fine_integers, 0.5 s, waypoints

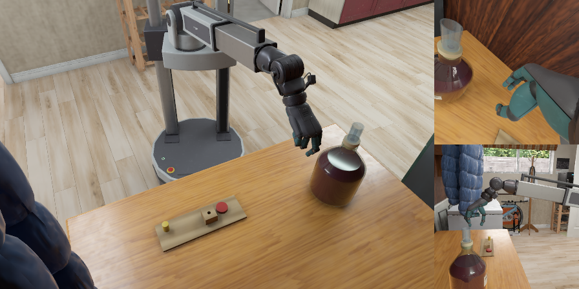R 794 345 1053, -2 1 -100, 90 43 -1, 43, tips 15 19 122, 23 76 123, 6 76 123, -8 31 78, -18 32 70. Camera 1407 59 1694, -70 3 -71, 6 100 -1
79419,34490,105285,-16712,-26387,22,4267,1478,1868,12201,2328,7626,12302,643,7644,12262,-827,3097,7788,-1804,3227,7009

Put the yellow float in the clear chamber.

83491,16711,98036,-16854,-26364,136,4271,1493,1843,12221,2325,7632,12301,646,7649,12259,-828,3160,7703,-1771,3209,7028
